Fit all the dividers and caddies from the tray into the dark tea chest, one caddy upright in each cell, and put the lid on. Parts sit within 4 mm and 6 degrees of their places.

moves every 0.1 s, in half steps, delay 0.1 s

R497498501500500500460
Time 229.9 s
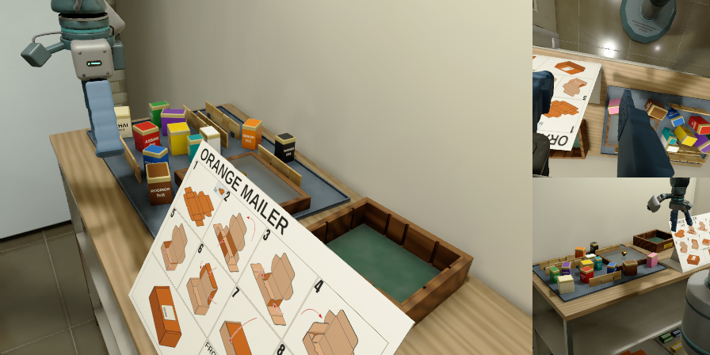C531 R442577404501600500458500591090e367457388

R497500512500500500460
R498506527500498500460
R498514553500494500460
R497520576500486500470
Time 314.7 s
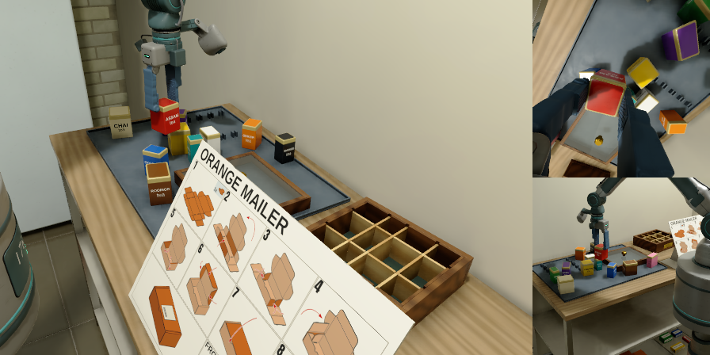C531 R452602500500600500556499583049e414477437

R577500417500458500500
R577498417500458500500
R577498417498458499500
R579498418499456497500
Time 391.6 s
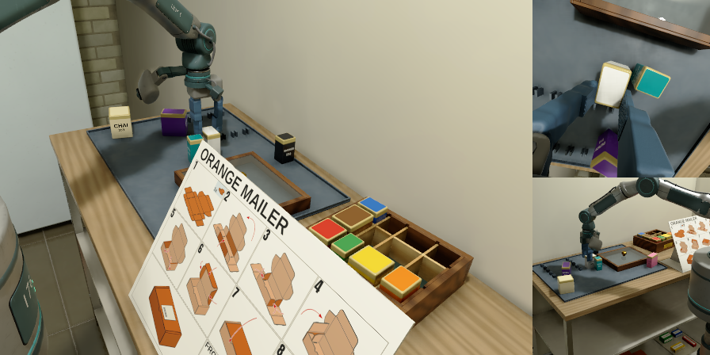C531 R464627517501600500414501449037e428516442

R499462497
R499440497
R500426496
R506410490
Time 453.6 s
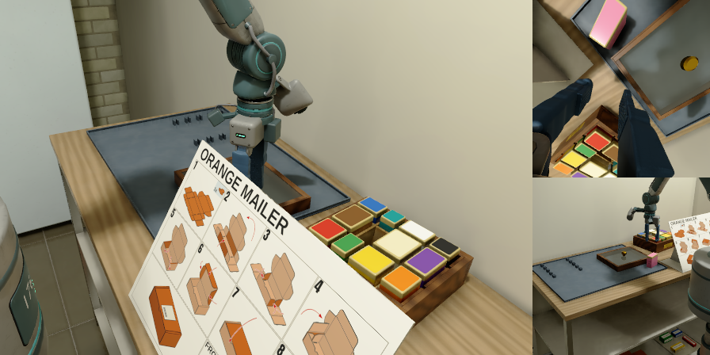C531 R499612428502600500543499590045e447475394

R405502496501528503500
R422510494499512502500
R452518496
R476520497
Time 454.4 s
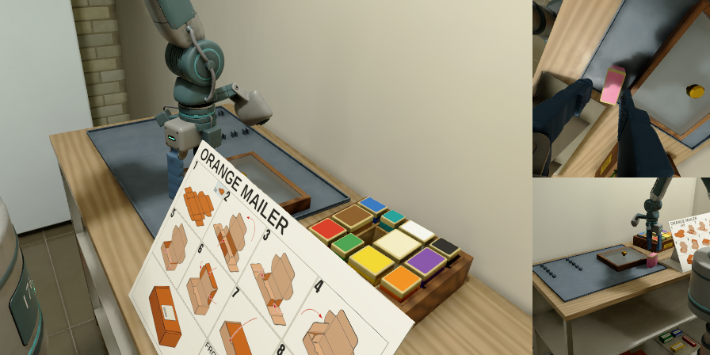C531 R476616429501600500563500578045e438470397

R499500497
R501512498
R500526500
R500536500
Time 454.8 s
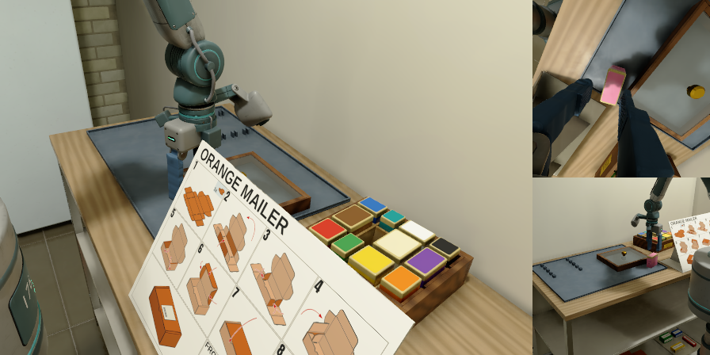C531 R476617428500600500563500578045e438471398

R498538499
R497532497
R496524494
R496512494
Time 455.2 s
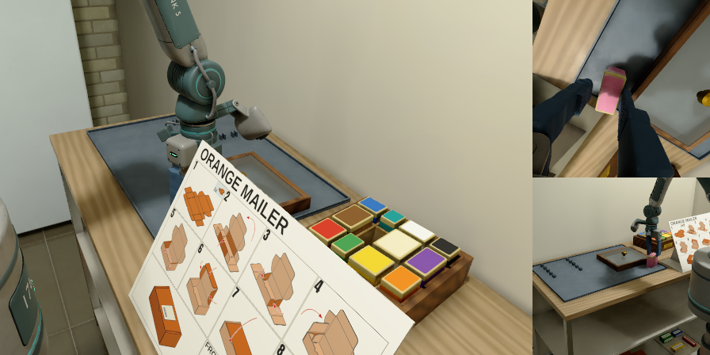C531 R476624429500600500563500578045e442476401

hold
hold
R499496497501502498460
R499498497501502498460
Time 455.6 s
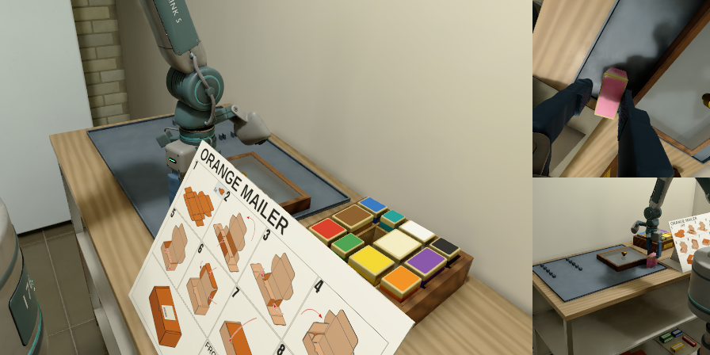C531 R475626428500600500563500578045e443477402

R498498499500500500460
R500498500500500500460
R500496500502500501490
R499496497502500501490
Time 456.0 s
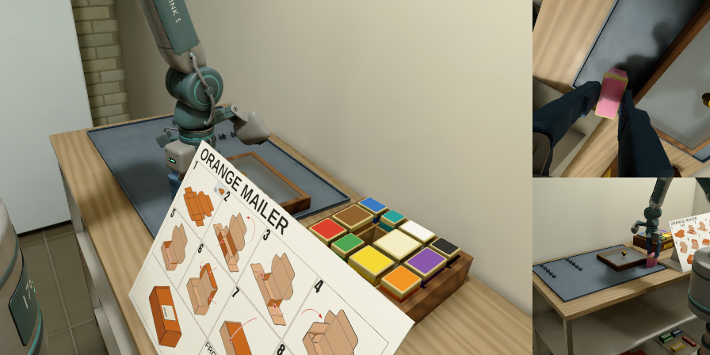C531 R475626428501600500563499577033e443477402

R499498497500500500490
R499498497
hold
hold
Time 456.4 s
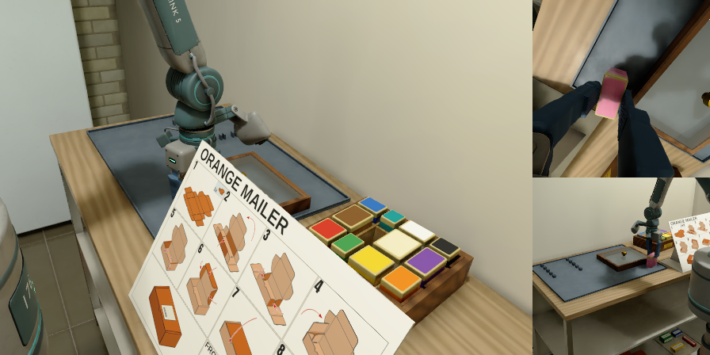C531 R475626428501600500563499577033e443477402

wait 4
R502498496
hold
hold
hold
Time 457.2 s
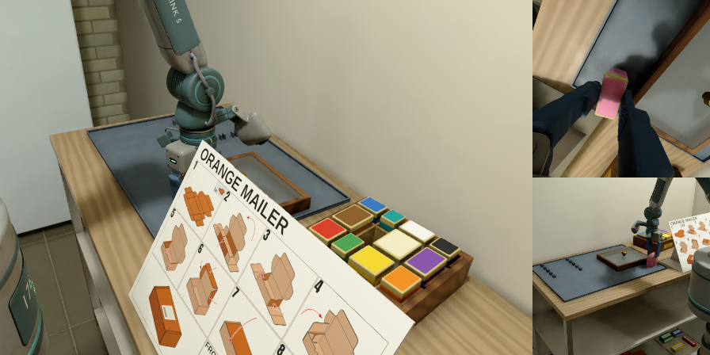C531 R476626428501600500563499577033e443477401

R499482497
R499464497
R499444497
R501432498
R512418496
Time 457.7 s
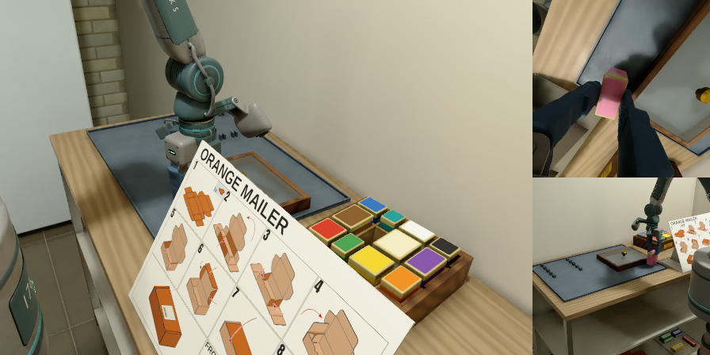C531 R476620428501600500563499577033e440473399

R531412493500498500500
R561428488500490500500
R587456483500478500500
R600480482500460500500
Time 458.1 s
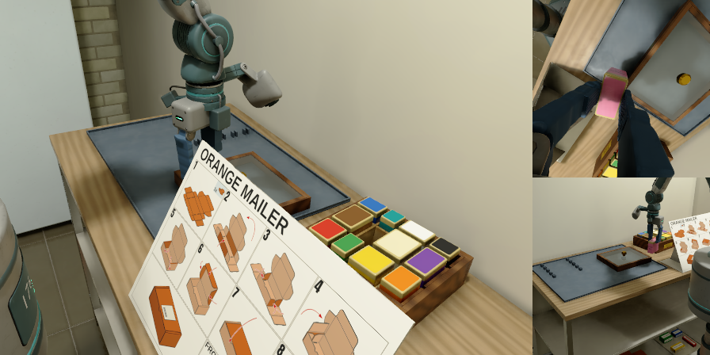C531 R482604427501600501561499579033e435465391

R597490483500446500500
R593494484501438498500
R591494483501436498500
R591494483501434498500
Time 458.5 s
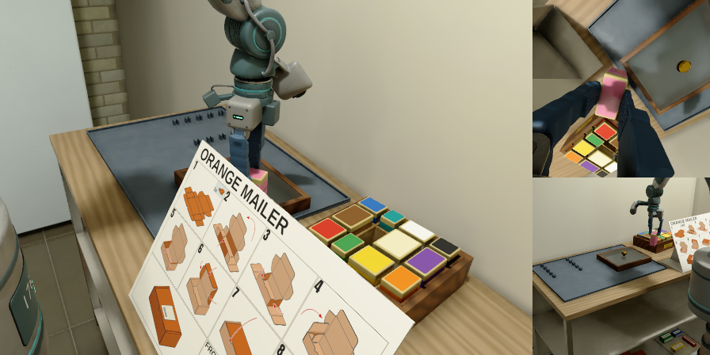C531 R502602423500600501530499595033e444470388

R590494485501434498500
R590494485501436498500
R590494485498436499500
R591494483498436499500
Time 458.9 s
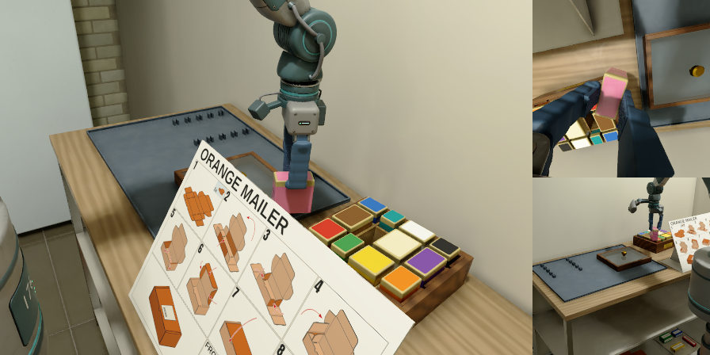C531 R521601420500600501483499599033e454478387

R591496483500438500500
R593496484501448498500
R591498483501460498500
R579504487501478498500
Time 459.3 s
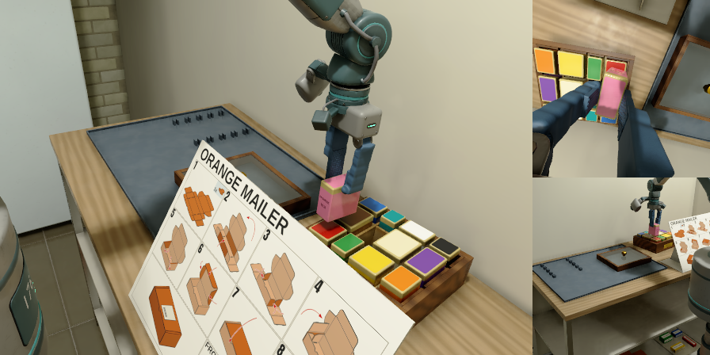C531 R541600416500600501444499583033e464489385

R563510489
R540516492499498497500
R519516495
R505510498
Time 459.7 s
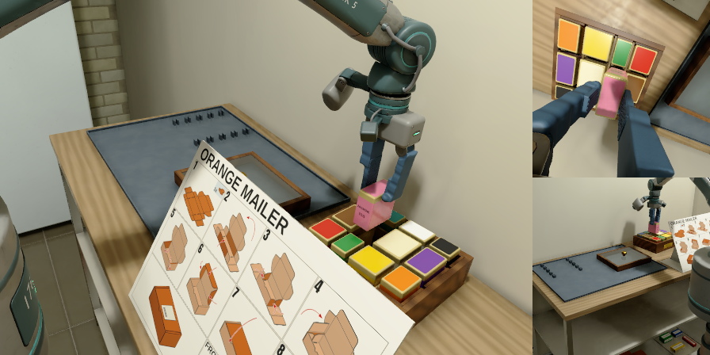C531 R555603414500600501435500576033e472500384

R500500500
hold
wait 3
R496496500
hold
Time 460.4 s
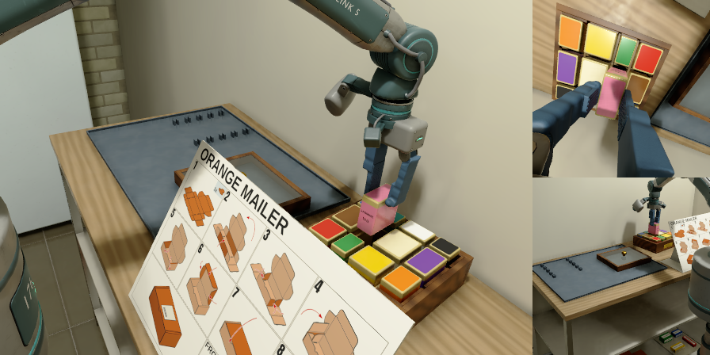C531 R556604414501600500435500576033e473502384

hold
R497498501
hold
hold
R496502500
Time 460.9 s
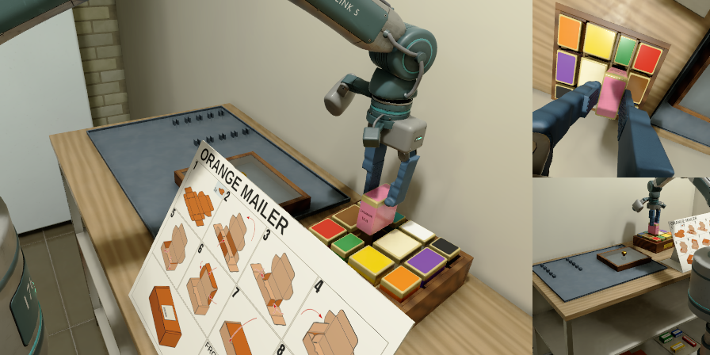C531 R556604414501600500435500576033e473502385

R496512500499502497500
R497524501
R497532501
R498534499
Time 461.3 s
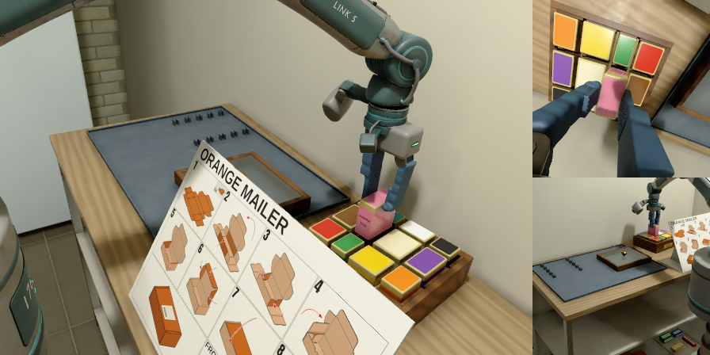C531 R555608414502600500436501577033e473503385

R498532499
R496536498
R498540499
R498534499
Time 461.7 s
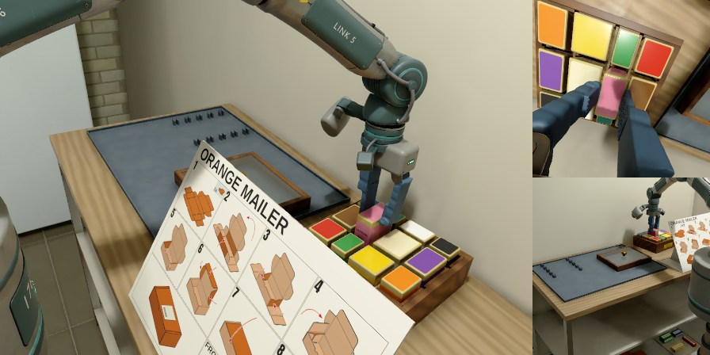C531 R555616414502600500436501577033e475507386

R498522499
R496510498
hold
hold
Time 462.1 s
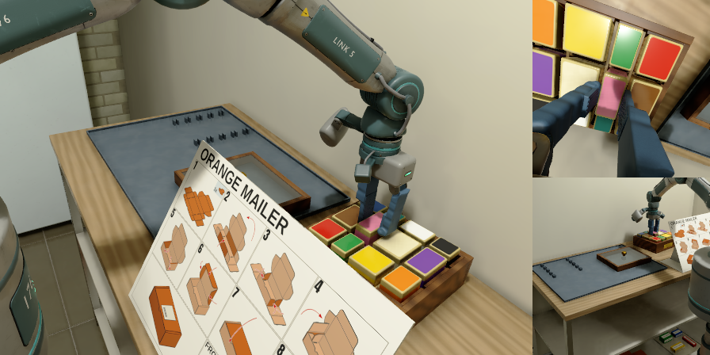C531 R556620414502600500436501577033e476510386

R496502498500500500510
R496502498500500500506
hold
hold
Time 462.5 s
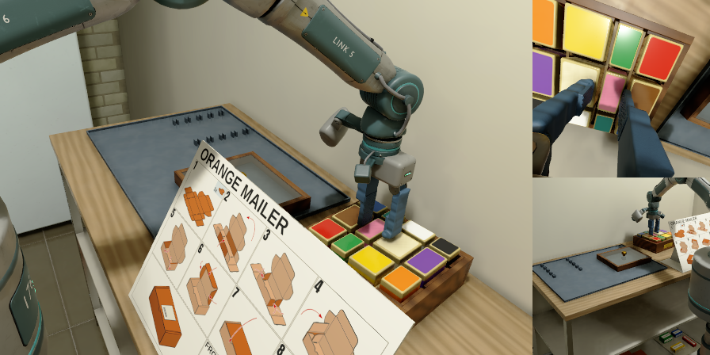C531 R556620414502600500436501577043e476510386

hold
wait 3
R492486503
R485470509
R465460527
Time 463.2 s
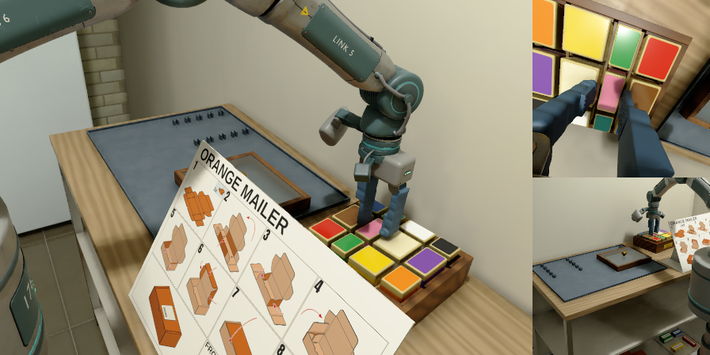C531 R555619415502600500436501577039e476509386

R441464545500500500505
R423476562
R417488568500502500500
R414496569499504502500
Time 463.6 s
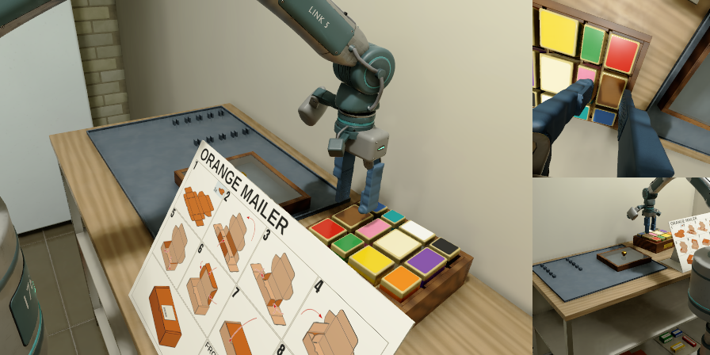C531 R543614425502600500436501577044e469500390

R412496568499506502500
R412498568502508501500
R412496568502508501500
R413498566501506503500
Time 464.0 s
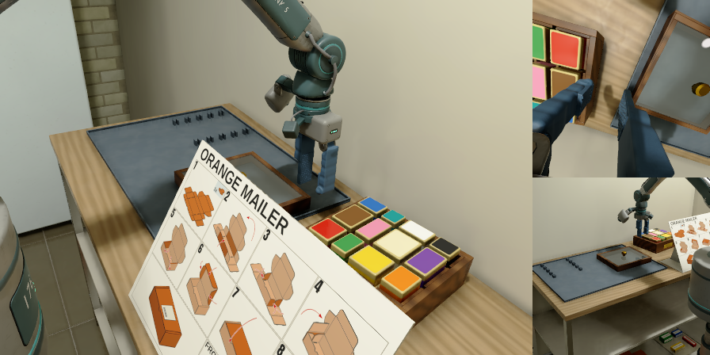C531 R526614439502600500440501580044e461493398

R415498567501506503500
R415500567501506503500
R415498567502506501500
R418498564500504500500
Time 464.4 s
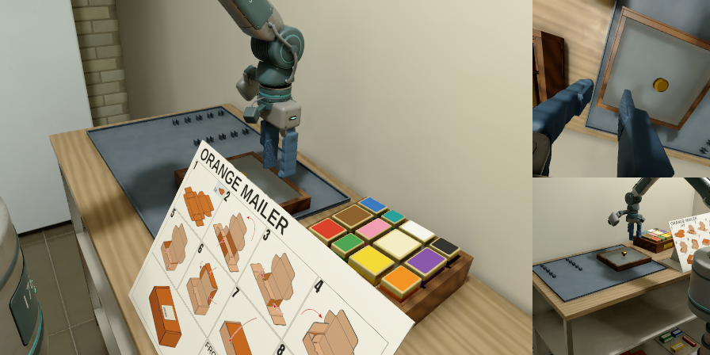C531 R508614454501600500444500583044e452489406

R424500560500504500500
R435508549
R448512537
R468516521
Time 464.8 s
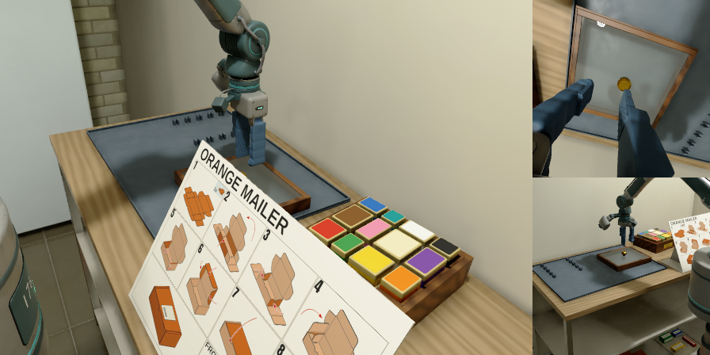C531 R494615466501600500446501584044e444488414

R483516510
R492512503
hold
hold
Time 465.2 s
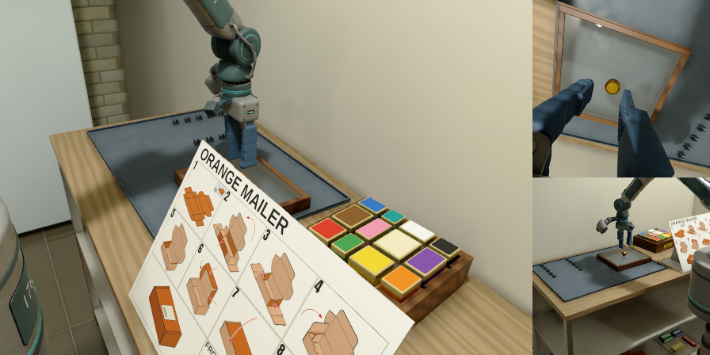C531 R491619469501600500446501584044e443490417

hold
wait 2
R502496494
hold
hold
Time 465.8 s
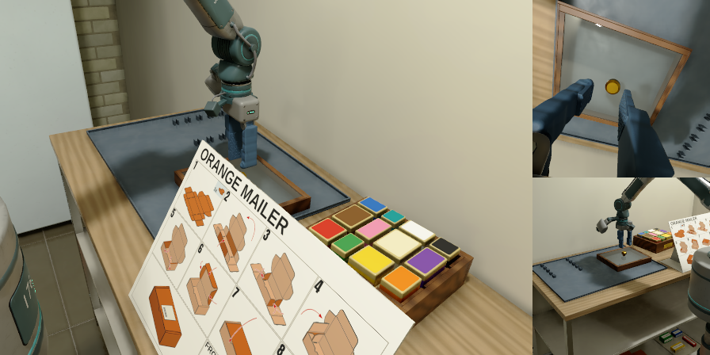C531 R491618469501600500446500584044e443490417

hold
R498514499
R498530499
R498544499
R498546499
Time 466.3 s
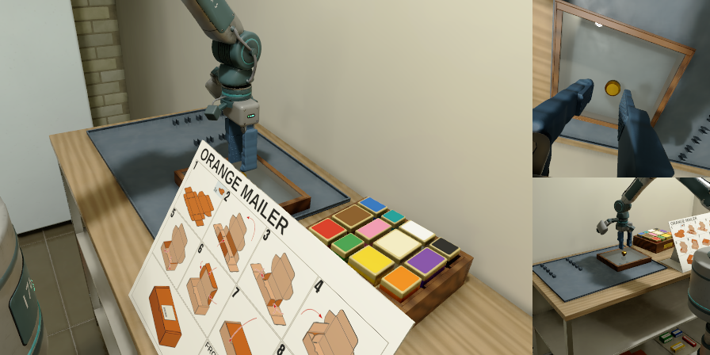C531 R491622469501600500446500584044e444492418

R500540496
R501530492
R501514492
hold
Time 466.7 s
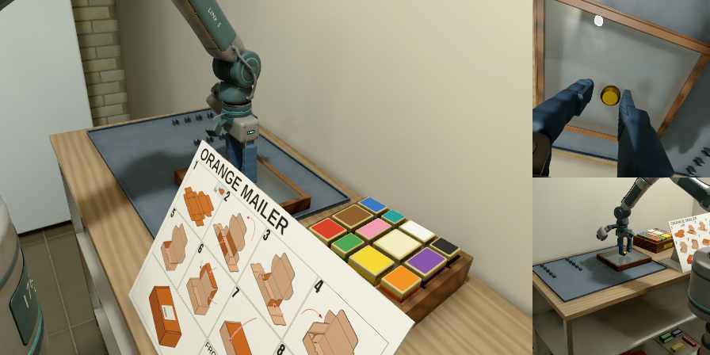C531 R491630469501600500446500584044e446497420

hold
R501496498502500501460
R501496498502500501460
R501496498500500500460
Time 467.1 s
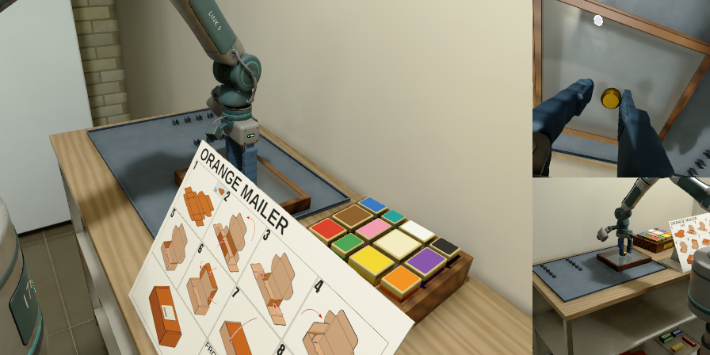C531 R491631468501600501446500584044e447498420

R499496497500500500460
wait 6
R498496499
hold
hold
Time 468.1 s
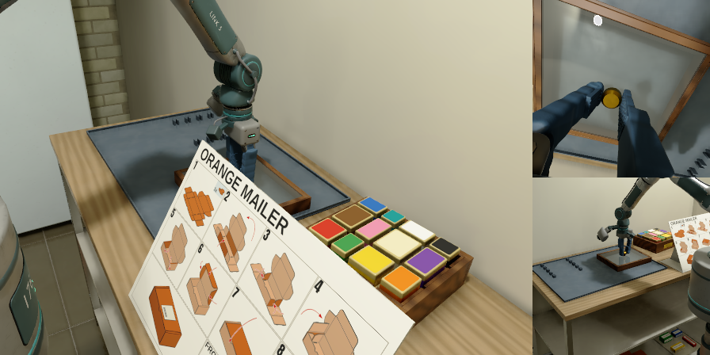C531 R491631468500600501446500584029e447498420

R498496499
hold
R499494497
R499480497
R499462497
R499442497
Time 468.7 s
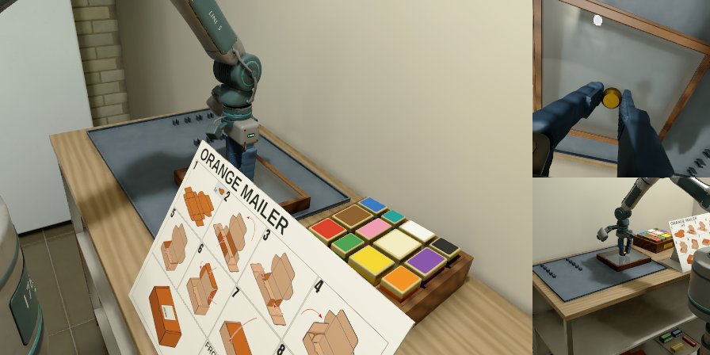C531 R491630468500600501446500584029e446497420

R500426496
R512412487
R528408474
R551430454
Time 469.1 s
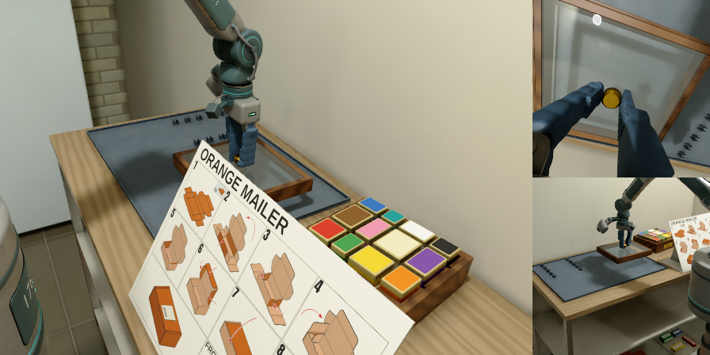C531 R492617468501600501445500584029e443489415

R571456436500498500500
R580480425498496499500
R583488423498496499500
R582492425498496499500
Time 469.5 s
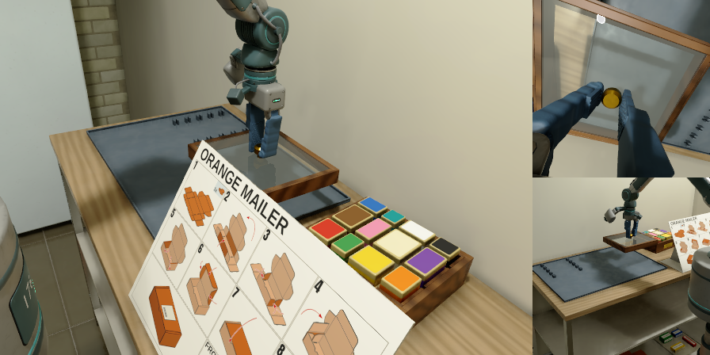C531 R507607454500600501444500583029e450485405

R582492425500494500500
R583492423501494498500
R583492423501494498500
R583492423
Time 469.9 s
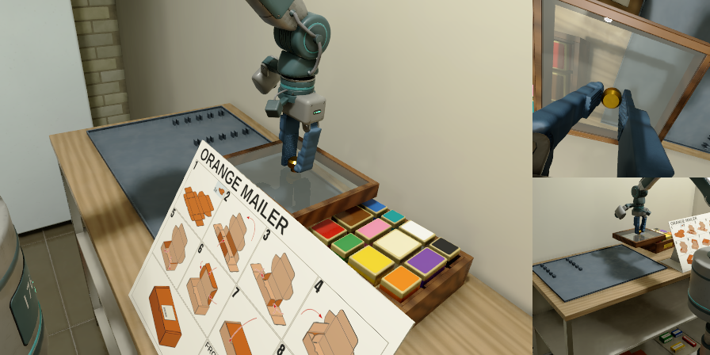C531 R522606441500600501441499580029e456487398

R582492425498496499500
R582494425498494499500
R582492425499494497500
R579494428501496498500
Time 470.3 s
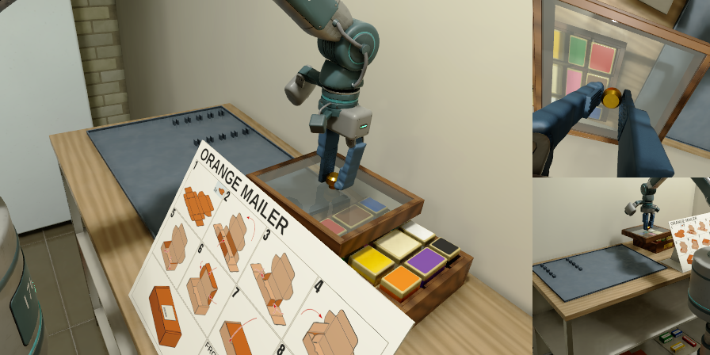C531 R539605425500600501437499578029e465492390

R573496432
R562502443
R548508455499500497500
R531514472
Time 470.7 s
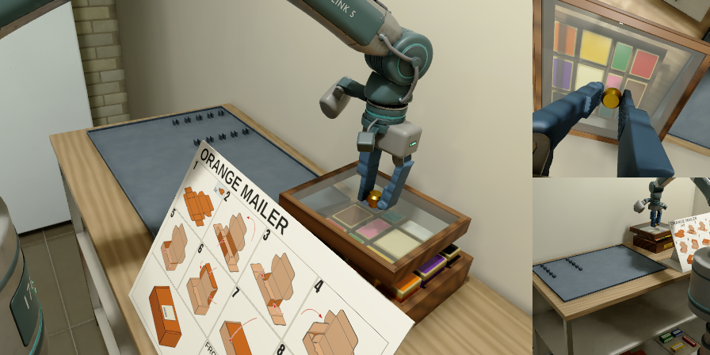C531 R554606411500600501436499577029e473500383

R515514484
R502508494
hold
hold
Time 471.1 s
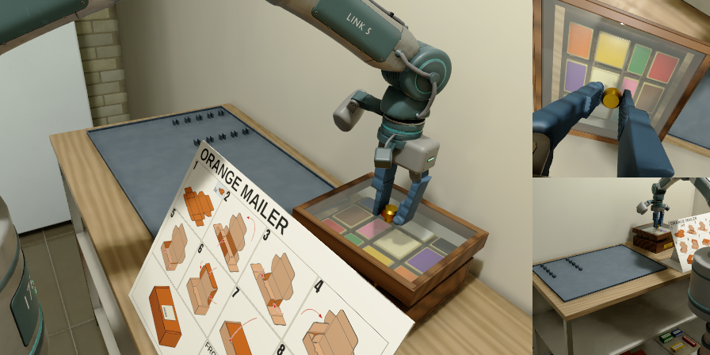C531 R559609407501600501436500577029e476505381

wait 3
R497496501
R497496503
hold
hold
